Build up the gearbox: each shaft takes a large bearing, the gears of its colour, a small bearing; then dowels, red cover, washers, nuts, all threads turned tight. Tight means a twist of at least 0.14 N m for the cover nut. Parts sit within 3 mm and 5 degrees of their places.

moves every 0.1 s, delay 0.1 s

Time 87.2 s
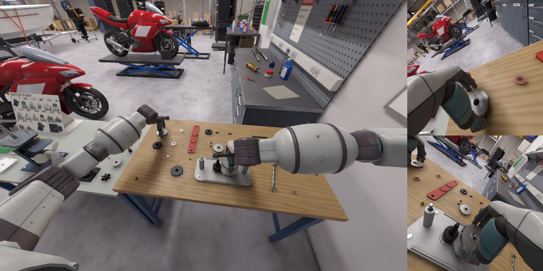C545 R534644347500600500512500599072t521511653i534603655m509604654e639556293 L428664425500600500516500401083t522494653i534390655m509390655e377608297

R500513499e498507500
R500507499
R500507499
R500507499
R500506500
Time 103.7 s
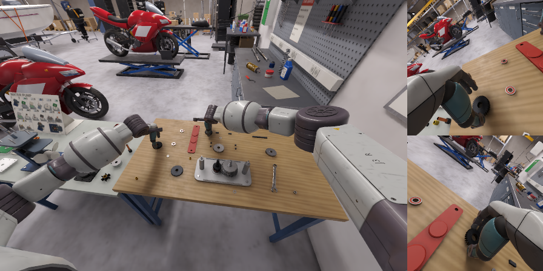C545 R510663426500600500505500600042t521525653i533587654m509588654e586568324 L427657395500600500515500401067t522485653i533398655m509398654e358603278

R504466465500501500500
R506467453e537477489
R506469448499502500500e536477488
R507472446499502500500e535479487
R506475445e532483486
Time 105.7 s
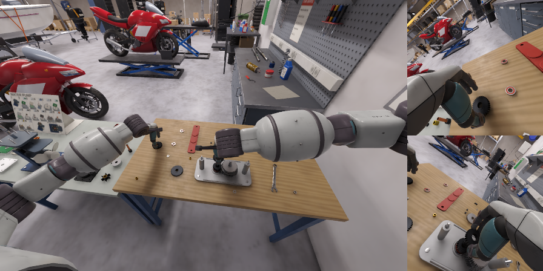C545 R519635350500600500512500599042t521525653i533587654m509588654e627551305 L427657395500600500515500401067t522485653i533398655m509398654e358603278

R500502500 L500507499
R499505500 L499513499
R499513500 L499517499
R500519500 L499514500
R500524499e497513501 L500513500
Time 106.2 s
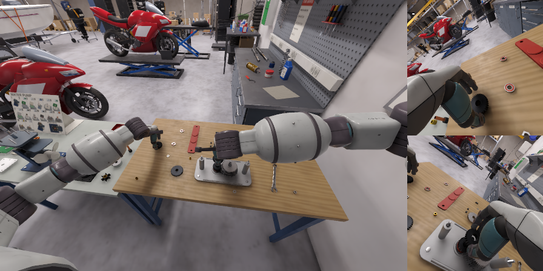C545 R519639350500600500512500599042t521525653i533587654m509588654e627552305 L427662395500600500515500401067t522485653i533398655m509398654e359605278

R500524499e497512502 L500511500
R500517500e497509501 L500507500
R500511500e499507500
R500507500e499504500
R500509499e499505500
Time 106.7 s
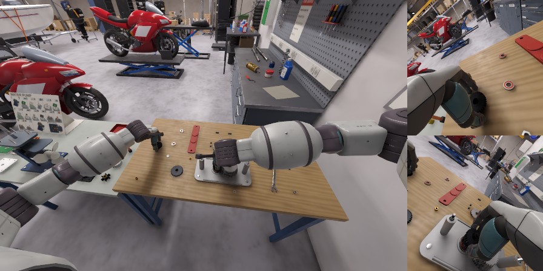C545 R519647350500600500512500599042t521525653i533587654m509588654e625557306 L427665395500600500515500401067t522486653i533398655m509398654e360606277

R500508500e499505500
R499506500e499504500 Lt499501500
R500504500e499503500
Re500501500
R500500500
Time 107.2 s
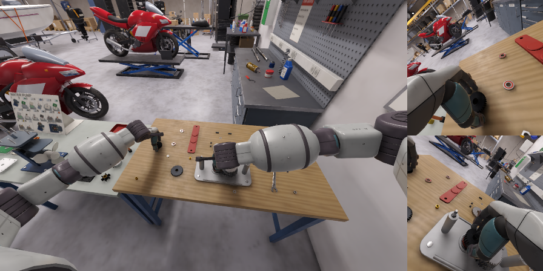C545 R519651349500600500512500599042t521525653i533587654m509588654e625560306 L427665395500600500515500401067t521485653i533398655m509398654e360606277

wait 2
Rt501508499i500496500m500496499 Lt500497500i500503500m500503500
Rt500501500i500500501m500499500 Lt500495500i500505500m500505500
Rt500499500i500501500m500501500
Li500505500m500505500
Rt500499500i500501499m500501500 Lt500496500i500505500m500505500
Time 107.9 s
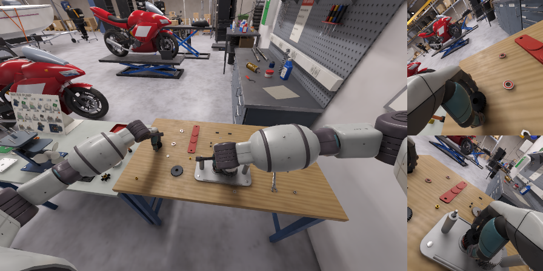C545 R519650349500600500512500599045t521524653i534589655m509590655e625560306 L427665395500600500515500401060t522484653i533403655m509403654e360606277

Rt500499500m500501500 Lt500496500i500505500m500505500
Rt500495500i500505500m500505500 Lt500495500i500505500m500499500
Rt500494500i500507500m500508500 Li500506500
Rt501496500i500506500m500506500 Lt500495500i500501500
Rt501499500 Lt500499500i500501500m500501500
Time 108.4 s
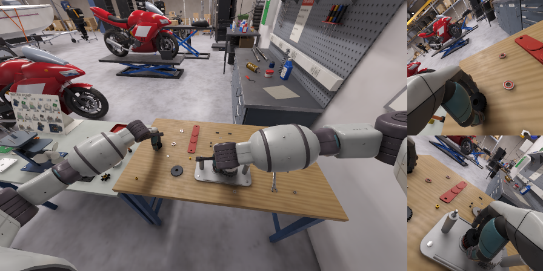C545 R519650349500600500512500599056t521519653i534595654m509596655e625560306 L427665395500600500515500401054t521481654i534409655m509405654e360606277

Lt500492499i500504499m500504499
Ri500501500 Lt501486498i499508499m500507499
Lt501481497i499510498m500508498
hold
Lt501481497i499512498m500507499
hold
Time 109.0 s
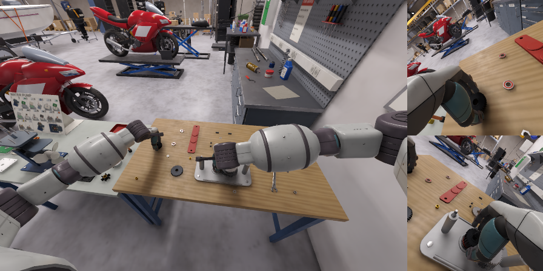C545 R519650349500600500512500599058t521518653i534597654m509598655e625560306 L427665395500600500515500401048t521479653i534411655m509409654e359606277

hold
Lt502481497
hold
R500499500 L500500500
R503491500 L502492499
R508480501 L507483497
R521471501500501500500e519478486 L518473492500501500500
R534469499500503500500e529475478 L530470485500502500500
R545471499500504500500e536476469 L541472480500504500500
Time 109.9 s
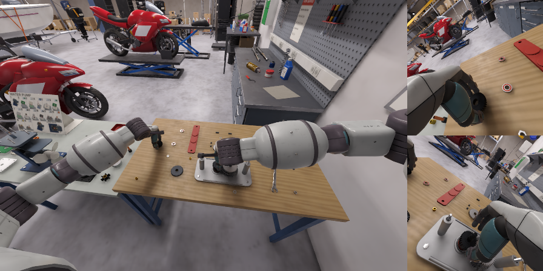C545 R523644349500600500512500599058t521518653i534597654m509598655e629555303 L430660393500600500515500401048t521479653i534411655m509409654e360605277

R549475498500504500500e538481464 L547477477499505500500
R551475500500503500500e538481460 L548478477499504500500
R550476500499503500500e536482459 L548480477500504500500
R550476500499504500500e533484457 L548480477500504500500e517508516
R550476500500504500500e530485456 L548478477499505500500
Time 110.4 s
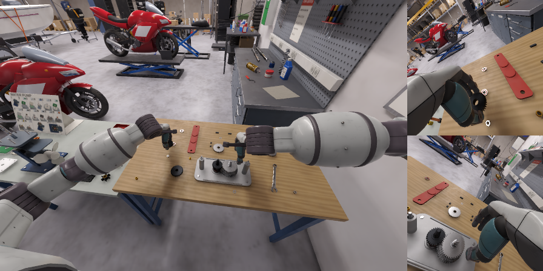C545 R546631349500600500518500598058t521518653i534597654m509598655e647545285 L451648383500600500509500400048t521479653i534411655m509409654e364608282

R552479500500504500500e528488454 L548478477499504500500
R554486499499504500500e526493453 L548481476499504501500
R555490500500504500500e523498453 L548480477500504500500
R555496500500504499500e521499455 L548479477500505500500
R552502500500503499500e517502459 L548482476499505500500
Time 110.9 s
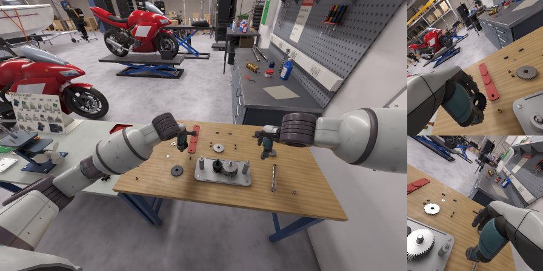C545 R572622350499600500525500597058t521518653i534597654m509598655e661540262 L475638372500600501501501400048t521479653i534411655m509409654e376613292

R546503500500503500500e514503463 L548481477499504500500
R534507500e509503474 L549483477499504500500
R521511500 L550490476499504500500
R509508500 L551495475500505500500
L550498476500504500500
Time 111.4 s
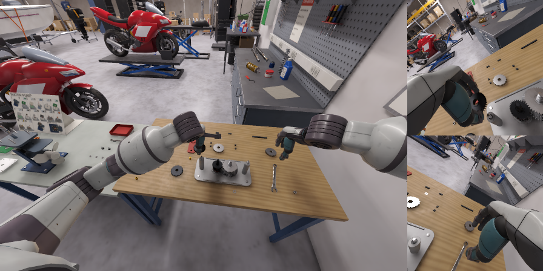C545 R592624350499600500529501596058t521518653i534597654m509598655e667541247 L499630359500600500494500400048t521479653i534411655m509409654e394618302

R499500500 L545505478499504500500e538510510
L537511482499503500500e529509505
L523515488500502500500e516507500
L511516494500501500500
L503510498
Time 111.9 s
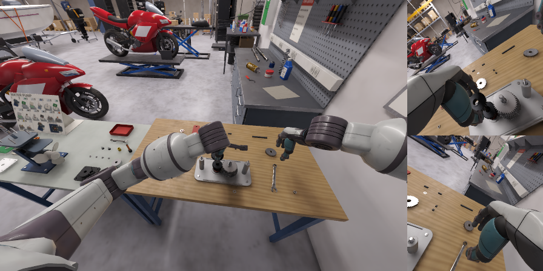C545 R593625350500600500529500596058t521518653i534597654m509598655e667542246 L519633349500600500488500401048t521479653i534411655m509410654e411623306

L500503500t503481497
hold
hold
hold
L500501501
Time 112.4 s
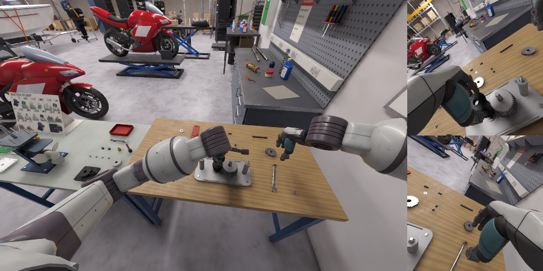C545 R593625350500600500529500596058t521518653i534597654m509598655e667542246 L520635349500600500488500401048t522479653i534411655m509410654e411624305

L499505501
L499515501
L499523500
L500521499
L500513499
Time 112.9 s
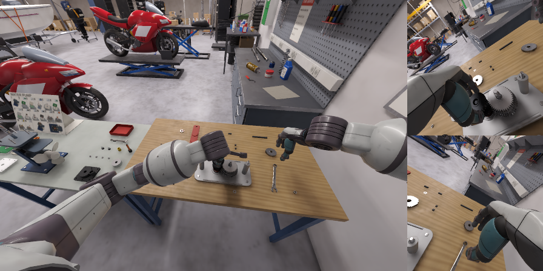C545 R593625350500600500529500596058t521518653i534597654m509598655e667542246 L520642349500600499488499401048t522479653i534411655m509410654e410626303

L500507500
L500507500
L500508500
L500507500
L500505500
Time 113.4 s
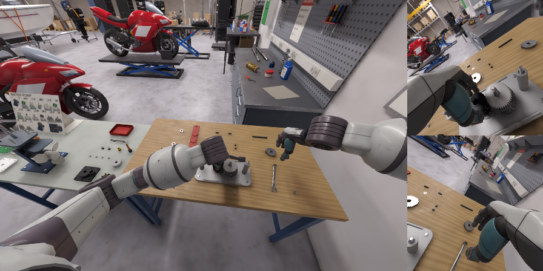C545 R593625350500600500529500596058t521518653i534597654m509598655e667542246 L520647349500600500488500401048t522479653i534411655m509410654e409628301

hold
hold
hold
Lt501490499i499506499m500504499
Lt499500500i500501500m500501500
Lt500501500i500499500m500499500
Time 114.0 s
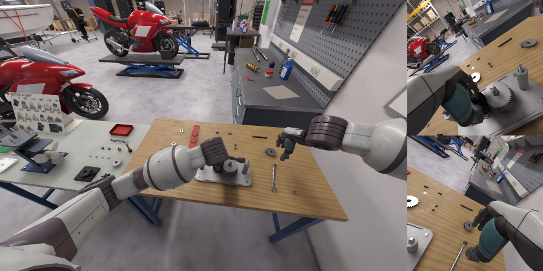C545 R593625350500600500529500596058t521518653i534597654m509598655e667542246 L520647349500600500488500401049t522479653i534410655m509410654e408628300

hold
Lt501500500i500499500m500499500
Lt500501500i500499500m500498500
Lt500504500i500495500m500494500
Lt500507500i499489500m500491500
Lt500505500i499491499m500494500
